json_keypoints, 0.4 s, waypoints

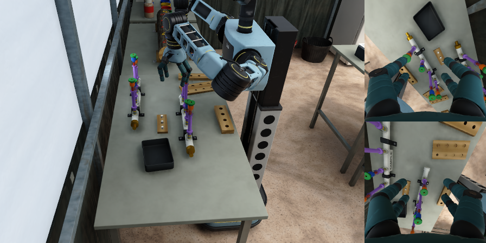R 317 -146 320, 0 0 -100, -97 -25 0, 69, tips 19 -43 131, 19 43 131, -19 42 131, -19 -43 131. L 371 212 341, 0 0 -100, 86 -50 0, 70, tips 19 43 131, 19 -43 131, -19 -43 131, -19 43 131. Base. Camera 442 1222 904, -8 -79 -61, -100 9 2
{"right": {"points": [316.8, -146.1, 440.0, 360.2, -135.1, 320.1, 274.0, -157.5, 319.9], "thumb": [19.0, -42.7, 131.3], "index": [18.6, 42.5, 131.1], "middle": [-18.6, 42.4, 130.9], "ring": [-18.6, -42.7, 130.8]}, "left": {"points": [370.5, 212.5, 460.9, 409.4, 189.8, 341.0, 332.0, 235.0, 340.8], "thumb": [18.6, 43.1, 131.3], "index": [18.6, -42.7, 131.5], "middle": [-18.6, -42.6, 131.3], "ring": [-18.6, 42.5, 131.3]}, "base": [0.0, 0.0, 0.000]}

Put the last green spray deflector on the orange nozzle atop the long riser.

{"done": true}
